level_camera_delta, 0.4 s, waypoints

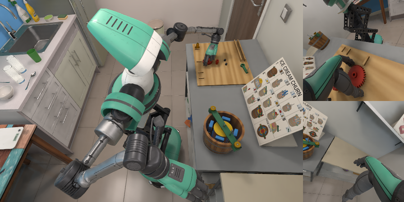R 21 573 126, 0 100 0, 94 0 -33, 96, tips 15 -12 123, 21 106 124, 4 106 125, -13 107 122, -28 104 102. L 323 980 1092, 0 100 -1, 52 1 86, 85, tips 15 4 124, 24 -97 126, 6 -97 125, -10 -40 66, -22 -39 60. Base. Camera 1004, -10 80 60, 99 13 0

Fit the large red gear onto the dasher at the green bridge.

R500500500t500500500 L500501500500500500485t500490500i500505500m500507500r500500500l500500500 B500500500
